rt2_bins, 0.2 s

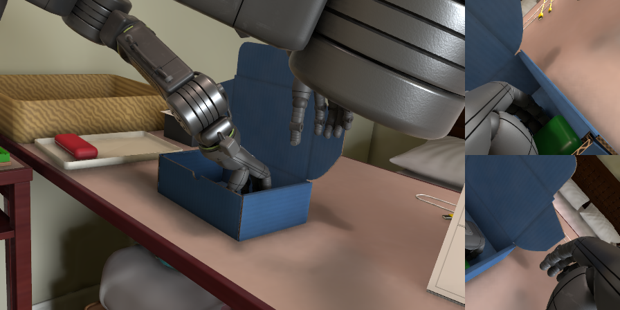R 484 -179 985, 0 0 -100, 95 30 0, 66, tips 13 0 104, 17 78 105, 3 79 105, -11 79 102, -23 80 90. L 497 -60 822, 0 -5 -100, -100 5 -1, 39, tips 14 -7 104, 18 -59 105, 3 -59 105, -10 -58 102, -23 -55 92. Base. Camera -1 -614 1124, 61 74 -27, 79 -61 10

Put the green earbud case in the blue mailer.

0 128 128 128 128 128 128 46 128 128 128 128 128 128 128 128 128 128 128 128 128 128 128 128 128 128 128 128 128 179 128 136 130 128 123 129 128 126 128 128 127 128 128 128 128 128 128 128
